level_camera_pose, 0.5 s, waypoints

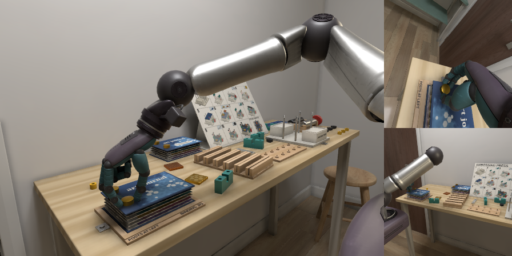R -135 234 450, 1 100 1, -95 1 -31, 19, tips 14 30 124, 24 64 125, 6 63 125, -9 40 62, -21 39 56. Base. Camera 298, -1 21 98, 100 3 0
R466559362501600501405501469019t500500500i500500500m500500500r500500500l500500500 B500500500

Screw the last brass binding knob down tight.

R466559362500600500413500549003t502510498i500494499m500496499r499501496l500501497
